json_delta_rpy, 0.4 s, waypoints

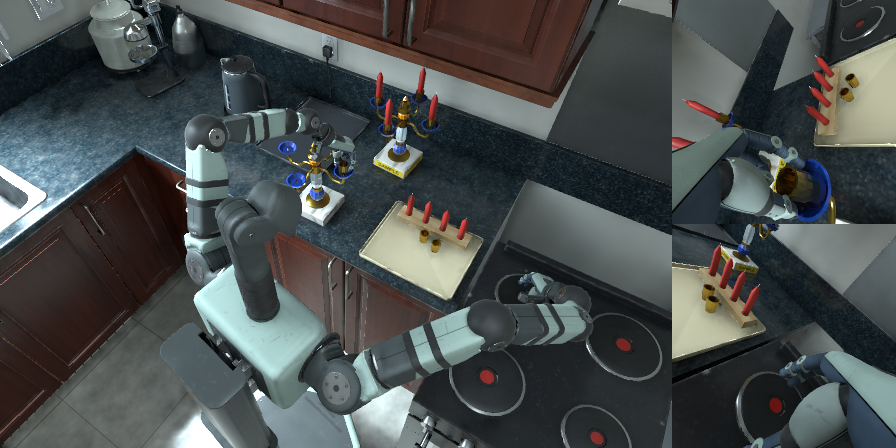R 580 -365 150, -12 23 -97, 90 44 0, 74, tips 12 -4 104, 20 83 105, 5 83 105, -8 34 55. L 554 230 243, -1 0 -100, -86 51 1, 7, tips -4 -25 104, 28 -52 106, 5 -37 58, -8 -35 53. Base. Camera -175 -429 1212, 45 43 -78, 68 -74 -1

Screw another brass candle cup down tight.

{"right": {"position": {"x": 0.1, "y": -0.2, "z": -0.1}, "thumb": {"thumb_x": -0.1, "thumb_y": -0.7, "thumb_z": 0.3}, "index": {"index_x": -0.1, "index_y": -0.6, "index_z": -0.1}, "middle": {"middle_x": 0.0, "middle_y": 0.2, "middle_z": 0.0}, "ring": {"ring_x": 0.0, "ring_y": 0.1, "ring_z": -0.4}}, "left": {"position": {"x": 0.3, "y": -0.2, "z": -0.1}, "grip": 0.26, "thumb": {"thumb_x": 16.5, "thumb_y": 8.6, "thumb_z": 0.4}, "index": {"index_x": -15.3, "index_y": -8.6, "index_z": 0.1}, "middle": {"middle_x": 0.0, "middle_y": -0.1, "middle_z": -0.6}, "ring": {"ring_x": 0.0, "ring_y": 0.0, "ring_z": 0.1}}, "base": {"forward": 0.0, "left": 0.1, "turn_left": 0.0}}
